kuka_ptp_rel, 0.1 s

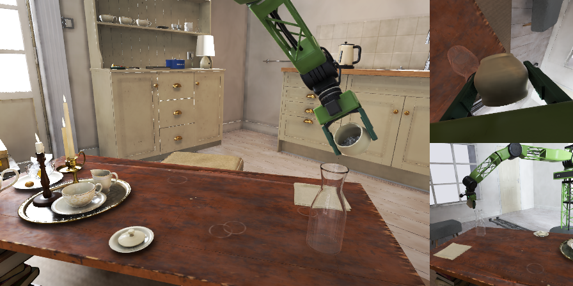R joints 12 80 47 -44 63 5, 1083 -365 735, -15 -60 -78, 18 -80 58, 88. Torso joints 707. Base. Camera 298 -600 944, 68 67 -28, 70 -71 2

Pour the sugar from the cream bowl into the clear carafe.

PTP_REL {A1 -0.08, A2 -1.01, A3 3.48, A4 -3.85, A5 -3.84, A6 6.27}
GRIP(78.3)
